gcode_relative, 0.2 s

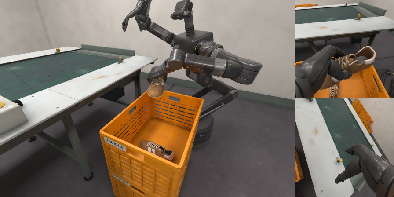R 530 -96 1048, 0 0 -100, 100 -10 0, 96, tips 15 -12 123, 21 106 124, 4 106 125, -13 107 122, -28 104 102. L 457 259 800, -31 -45 -84, -82 57 0, 63, tips 14 -11 124, 21 -88 127, 5 -90 125, -13 -92 122, -28 -91 109. Camera 746 969 1113, -26 -82 -51, -96 29 0

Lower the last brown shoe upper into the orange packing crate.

T2 G91 G1 X-18.0 Y3.6 Z-33.7 A-0.1 B0.0 C-7.8 S48.5
T2 M100 (ring) -0.1 -1.3 -0.5
